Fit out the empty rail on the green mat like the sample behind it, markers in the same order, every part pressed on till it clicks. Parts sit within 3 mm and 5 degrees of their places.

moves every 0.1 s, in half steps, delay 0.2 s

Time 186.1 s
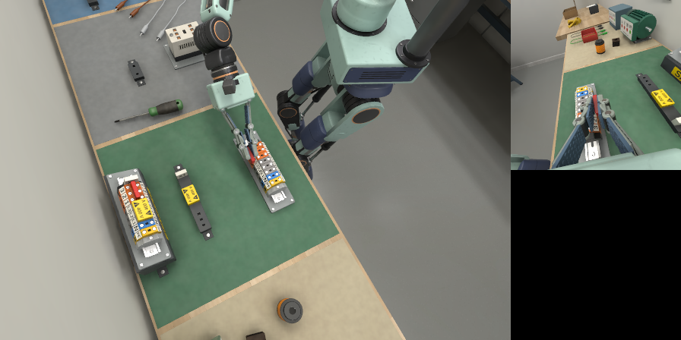C567 R516671342536562430411500454009e506599474

hold
R503502501
R500500500
hold
hold
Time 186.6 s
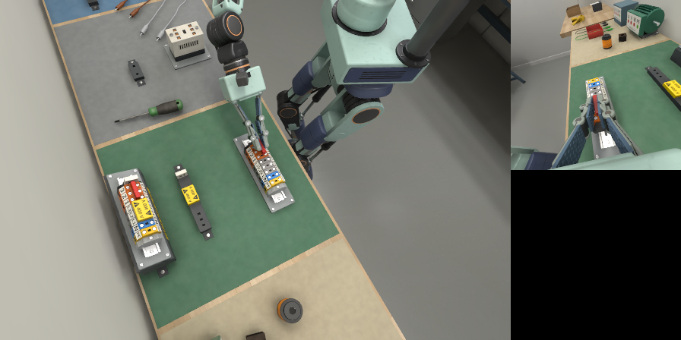C567 R520673346537562431411500454009e507599476

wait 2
R498504501e501508502
R497508502e502514503
R498508501
R500506500
R500506500
R500508500
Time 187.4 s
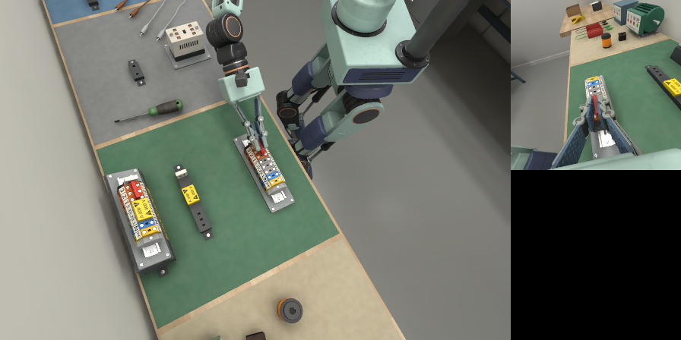C567 R520675346537562430411500454009e507601476

R500512500
R500512500
R500508500
hold
hold
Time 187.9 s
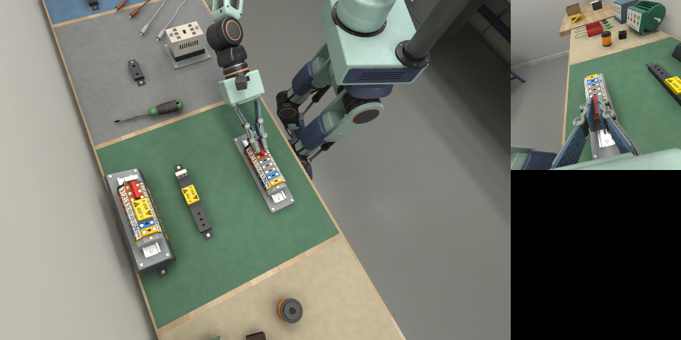C567 R520677346537562430411500453009e507603476

R500504500
R499508498
R501514497
R501518497
R502522496
R501524494
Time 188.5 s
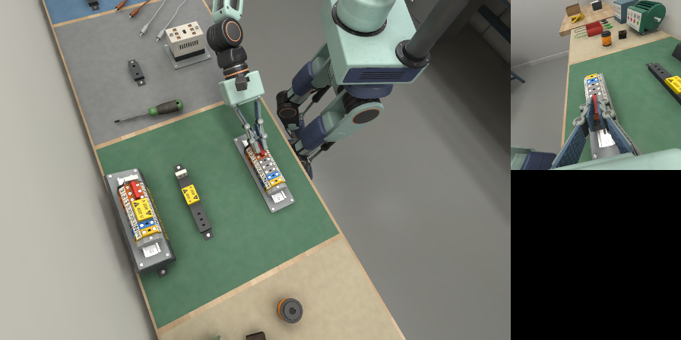C567 R520678346537561430411500453009e507603476

R501526494
hold
hold
R501510497
R500498500
